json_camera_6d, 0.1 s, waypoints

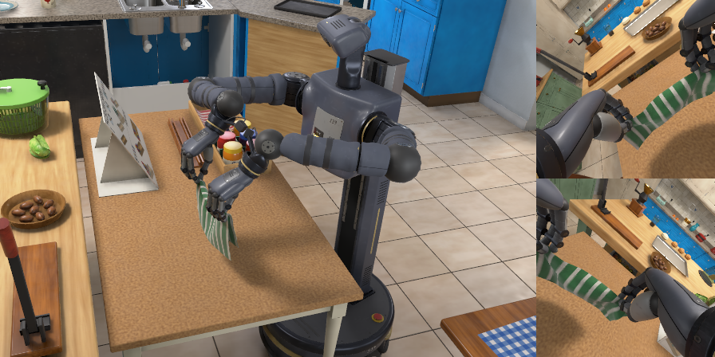R -191 -3 1569, -3 89 46, -87 20 -45, 0, tips 16 43 122, 22 56 126, 4 55 124, -13 51 122, -28 53 109. L -115 83 1436, -8 82 57, 94 -13 32, 0, tips 16 -45 122, 22 -57 125, 4 -55 124, -13 -53 122, -28 -54 109. Base. Camera 1035, 5 -85 -52
{"right": {"position": [-0.191, -0.003, 1.569], "rotation": [0.495, 0.415, -0.764, -0.869, 0.204, -0.452], "gripper": 0.000, "thumb": [0.016, 0.043, 0.122], "index": [0.022, 0.056, 0.126], "middle": [0.004, 0.055, 0.124], "ring": [-0.013, 0.051, 0.122], "little": [-0.028, 0.053, 0.109]}, "left": {"position": [-0.115, 0.083, 1.436], "rotation": [-0.331, -0.561, 0.759, 0.940, -0.126, 0.317], "gripper": 0.000, "thumb": [0.016, -0.045, 0.122], "index": [0.022, -0.057, 0.125], "middle": [0.004, -0.055, 0.124], "ring": [-0.013, -0.053, 0.122], "little": [-0.028, -0.054, 0.109]}, "base": [0.000, 0.000, 0.000]}

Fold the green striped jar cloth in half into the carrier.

{"right": {"position": [-0.184, -0.024, 1.581], "rotation": [0.516, 0.410, -0.752, -0.856, 0.221, -0.467], "gripper": 0.000, "thumb": [0.016, 0.049, 0.119], "index": [0.021, 0.048, 0.122], "middle": [0.004, 0.053, 0.124], "ring": [-0.013, 0.051, 0.122], "little": [-0.028, 0.053, 0.109]}, "left": {"position": [-0.103, 0.062, 1.449], "rotation": [-0.334, -0.562, 0.757, 0.939, -0.130, 0.318], "gripper": 0.000, "thumb": [0.017, -0.052, 0.119], "index": [0.020, -0.051, 0.122], "middle": [0.004, -0.055, 0.123], "ring": [-0.013, -0.054, 0.122], "little": [-0.028, -0.054, 0.109]}, "base": [0.000, 0.000, -0.001]}
